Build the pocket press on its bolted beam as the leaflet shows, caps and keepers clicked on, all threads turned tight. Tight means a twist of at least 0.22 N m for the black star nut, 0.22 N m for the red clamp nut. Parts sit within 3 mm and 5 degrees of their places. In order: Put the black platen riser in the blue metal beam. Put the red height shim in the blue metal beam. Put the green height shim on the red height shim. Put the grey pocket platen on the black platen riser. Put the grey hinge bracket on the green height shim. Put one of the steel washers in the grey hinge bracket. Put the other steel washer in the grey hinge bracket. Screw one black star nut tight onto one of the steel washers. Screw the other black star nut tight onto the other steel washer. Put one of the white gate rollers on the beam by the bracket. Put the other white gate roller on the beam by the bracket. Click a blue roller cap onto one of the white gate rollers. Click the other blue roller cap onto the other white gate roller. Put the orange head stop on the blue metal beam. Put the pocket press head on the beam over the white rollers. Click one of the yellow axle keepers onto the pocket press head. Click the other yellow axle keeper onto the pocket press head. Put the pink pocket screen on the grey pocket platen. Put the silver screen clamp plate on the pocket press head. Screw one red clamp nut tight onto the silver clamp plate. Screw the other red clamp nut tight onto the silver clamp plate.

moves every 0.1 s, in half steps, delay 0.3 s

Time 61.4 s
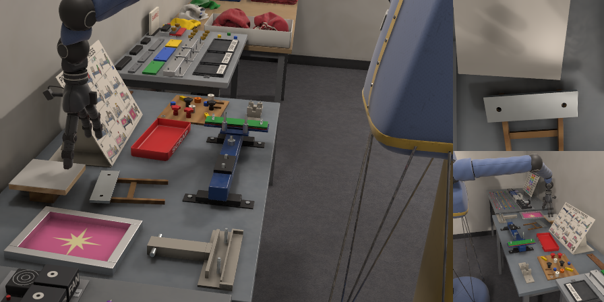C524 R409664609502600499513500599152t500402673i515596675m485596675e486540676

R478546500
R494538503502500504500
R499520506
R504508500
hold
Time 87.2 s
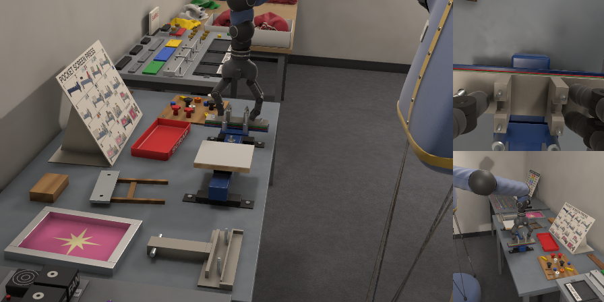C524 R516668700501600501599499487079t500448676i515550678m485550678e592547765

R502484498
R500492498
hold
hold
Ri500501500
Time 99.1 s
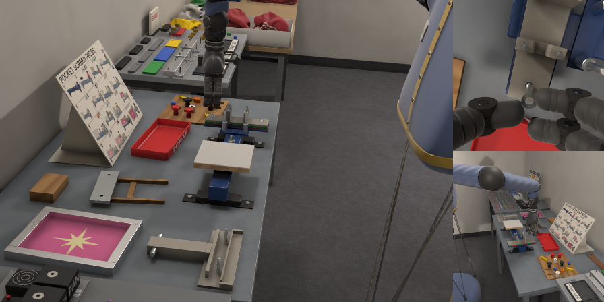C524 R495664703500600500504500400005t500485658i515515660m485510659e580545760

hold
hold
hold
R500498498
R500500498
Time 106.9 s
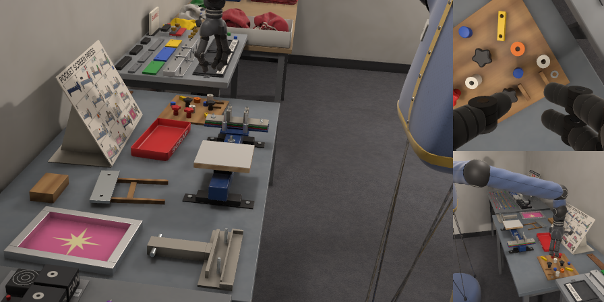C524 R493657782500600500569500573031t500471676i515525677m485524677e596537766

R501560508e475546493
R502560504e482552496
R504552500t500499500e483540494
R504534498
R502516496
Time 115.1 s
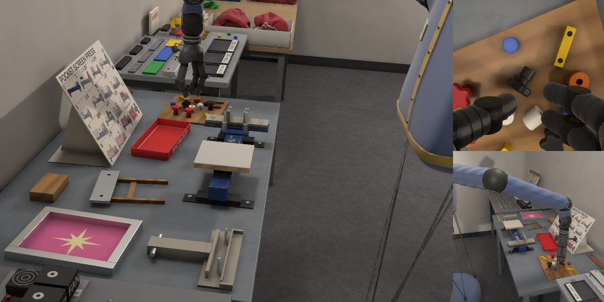C524 R475678770500600499559500581026t500476676i515524678m485525678e575547757

Rt500462507i500536506m500536506
Rt500447502i500555501m500554501
Rt500452496i500551496m500550496
Rt500471494m500532494
Rt500484495
Ri500504498
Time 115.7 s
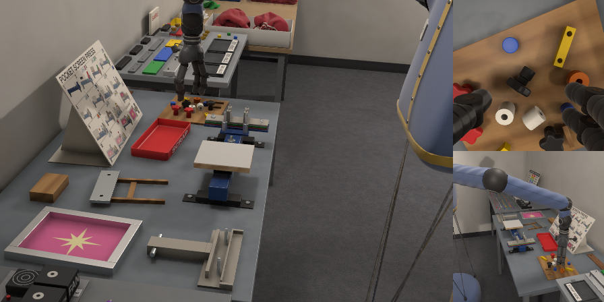C524 R475678770500600499559500581097t500439683i515558684m485558684e575547757

hold
R506496501502504500500t500507500i500494500m500494500
R515496508502512500500t500513500i500488500m500489500
R530496519500524500500i500489500m500490500
R549496533498540500500t500510499i500490499m500491499
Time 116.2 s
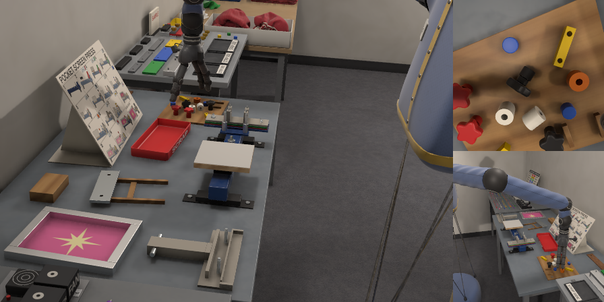C524 R475678770500600499559500581152t500407677i515590678m485590679e575547757

R564498545500554500500t500507499i500490499m500490499
R571498552500562500500t500507500i500489500m500490499
R571498552500562500500t500506500i500488500m500489500
R571498552500564500500t500507500i500488500m500488500
R565506547500558500500t500507500i500488500m500488500
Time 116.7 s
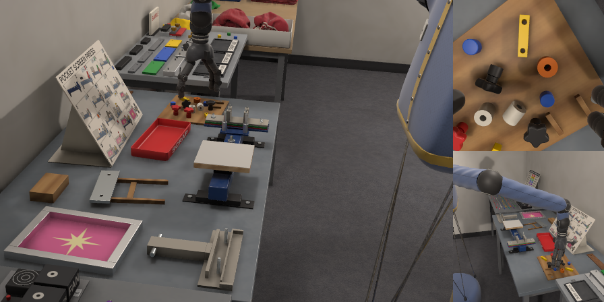C524 R484678777500600500579500561128t500424677i515573678m485574678e584549762

R552522538500546500500t500508500i500488500m500488500
R536534524500530500500t500508500i500488500m500488500
R517536510t500509500i500488496m500488497e490512497
R506526501t500509500i500488490m500488492
R500510496500500500500t500510500i500487483m500488486
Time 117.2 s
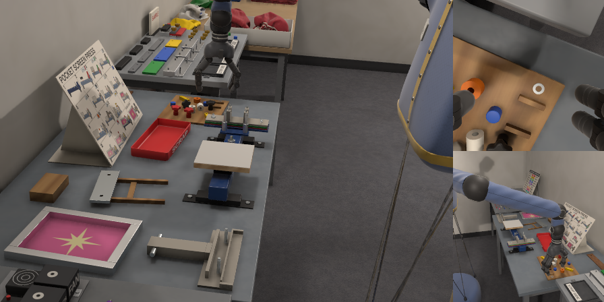C524 R501680790500600500599500513100t500434677i515556678m485557678e600552768

Rt500509500i500489486m500488485
Rt500511494i500489492m500489490
R504496498t500512488i500490497m500490495
Rt500512485i500488500m500491499
Rt500512488i500488500m500487500
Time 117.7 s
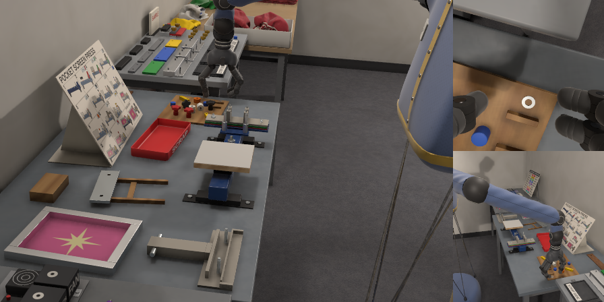C524 R503686792500600500600500507065t500448677i515535663m485536665e600554768

Rt500510493i500495500m500494500
Rt500508497i500495500m500495500
Rt500506499m500497500
Rt500505500i500498500
Rt500507500
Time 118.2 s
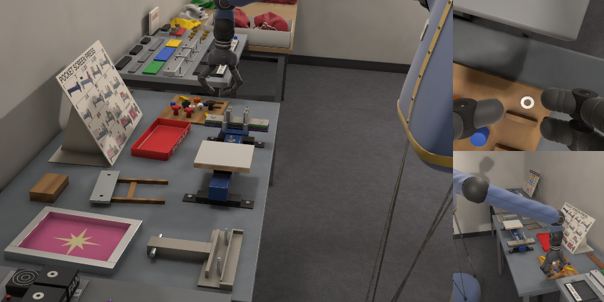C524 R503686792500600500600500507031t500467660i515520660m485521661e600554768

Rt500506500
Rt500506500
Rt500500499i500499499m500499499
R502498498t500503500i500500499
R500506498t500501499i500499499m500498499
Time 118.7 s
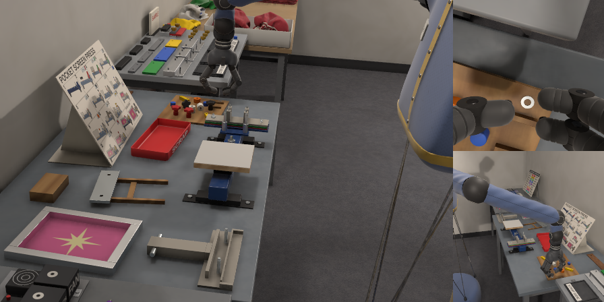C524 R503686792500600500600500507019t500477659i515518661m485518660e600554768

R500514498t500503499i500498499m500497499
R500522498t500501500i500500501m500500501
R502526498i500501501m500501501
R502522498
R502512498m500501500
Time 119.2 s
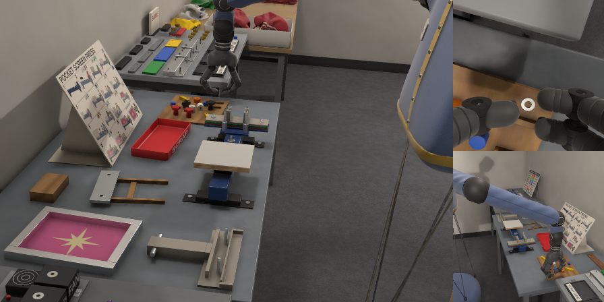C524 R503688792500600500600500507014t500480658i515517659m485516659e599554767

R502504498
R502498496
hold
hold
R500498498
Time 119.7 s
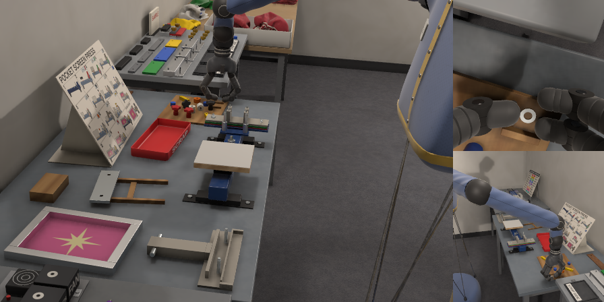C524 R503694792500600500600500507014t500481658i515517660m485517660e597557767

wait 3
Rt500505500i500495499m500495500
hold
Ri500495500
Rt500499500i500495500m500501500
Ri500496500
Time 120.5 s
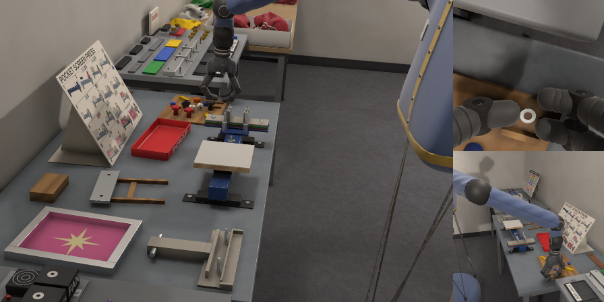C524 R503694792500600500600500507013t500482658i515517660m485517660e597557767

Ri500495500
Rt500501500i500500499m500499500
Rm500498500
Rt500502500i500501500
hold
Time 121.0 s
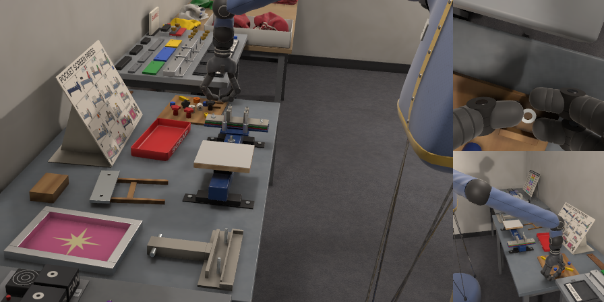C524 R503694792500600500600500507006t500484658i515509660m485515659e597557767

hold
R502484496
R505470492
R511458473502508500500t500502499i500499500m500497499
R521454450500518500500
R531456421500526500500
